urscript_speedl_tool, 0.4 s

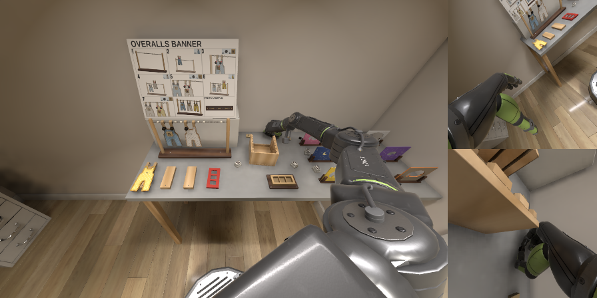R 282 561 690, 22 90 38, -87 0 50, 4, tips 17 32 106, 18 59 108, 6 43 74, -10 40 66, -22 39 60. L -571 322 -54, 1 100 1, -11 1 -99, 96, tips 15 12 123, 21 -106 124, 4 -106 125, -13 -107 122, -28 -104 102. Base. Head -30 44. Camera 562, 0 69 72, 100 0 0

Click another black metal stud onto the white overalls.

speedl(in_tool([-0.019, 0.001, -0.036, 0.00, 0.00, 0.00]), a=5) # right
rq_move(255) # right
set_thumb([0.000, 0.011, -0.004]) # right
set_index([0.003, -0.010, -0.004]) # right
set_middle([0.000, 0.000, -0.013]) # right
set_ring([0.000, 0.000, -0.011]) # right
set_little([0.003, 0.000, -0.011]) # right
speedl(in_tool([0.001, -0.001, 0.000, 0.00, 0.00, 0.00]), a=5) # left
rq_move(0) # left
set_thumb([0.000, 0.000, 0.000]) # left
set_index([0.000, 0.000, 0.000]) # left
set_middle([0.000, 0.000, 0.000]) # left
set_ring([0.000, 0.000, 0.000]) # left
set_little([0.000, 0.000, 0.000]) # left
set_base([0.000, 0.000, 0.000])
set_head([0.00, 0.00])
